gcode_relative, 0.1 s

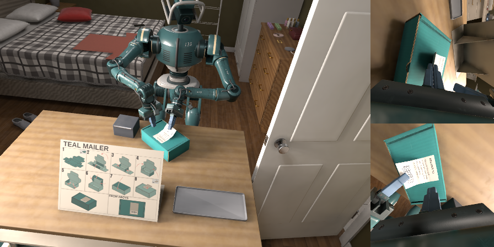R 547 -66 146, -7 14 -99, 75 -64 -14, 0. L 511 20 106, 72 -13 -68, 56 -48 68, 0. Base. Camera 1575 141 973, -79 -3 -61, -9 99 7

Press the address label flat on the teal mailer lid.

T1 G91 G1 X4.8 Y10.3 Z-14.9 A-0.6 B0.9 C-0.5 S0.0
T2 G91 G1 X-0.9 Y0.3 Z-1.5 A0.0 B0.0 C0.0 S0.0
